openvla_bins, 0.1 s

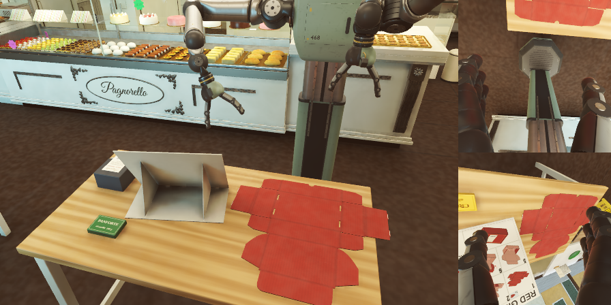R -19 -141 1304, 42 87 24, 90 -38 -21, 126, tips 0 -75 145, 23 74 147, 0 74 147, -23 74 147. L 426 -219 1115, 3 83 55, -96 -13 25, 126, tips 0 76 145, 23 -74 147, 0 -74 147, -23 -74 147. Base. Camera 1642, -3 -83 -55

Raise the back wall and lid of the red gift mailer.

143 137 127 125 120 120 255 128 128 128 128 128 128 128 128 128 128 128 128 128 128 128 128 128 128 255 128 128 128 128 128 128 128 128 128 128 128 128 128 128 128
